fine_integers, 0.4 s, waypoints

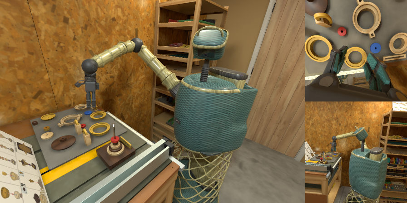R 724 -222 1011, 9 0 -100, 0 -100 0, 58. Base. Camera 658 668 1401, -34 -84 -41, -93 36 4
72449,-22190,101108,-31354,43,-1485,5792,0,0,0

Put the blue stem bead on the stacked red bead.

75827,-29791,97620,-31395,1702,-129,5793,-3,0,-1
